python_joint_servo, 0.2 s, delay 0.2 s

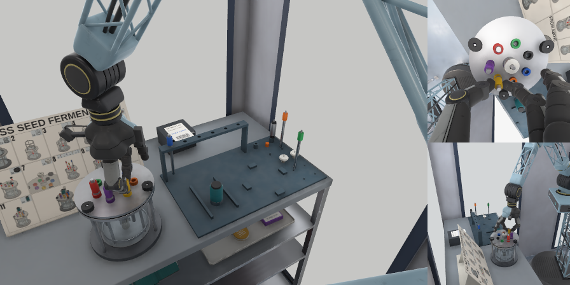R joints -29 34 17 109 -18 37 67, 542 419 220, 5 0 -100, 98 -17 5, 12, tips 0 -19 175, 30 95 177, 0 16 178, -30 94 176. Torso joints 647. Camera 2 285 690, 81 -12 -58, -16 -99 -1
arm.servo_j([-0.497, 0.596, 0.294, 1.898, -0.322, 0.654, 1.164])
arm.gripper.move(0.012)
arm.move_thumb(0.000, -0.019, 0.175)
arm.move_index(0.030, 0.095, 0.177)
arm.move_middle(0.000, 0.016, 0.178)
arm.move_ring(-0.030, 0.094, 0.176)
torso.move(0.647)

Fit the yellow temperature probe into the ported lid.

arm.gripper.move(0.013)
arm.move_thumb(0.000, -0.020, 0.175)
arm.move_middle(0.000, 0.017, 0.178)
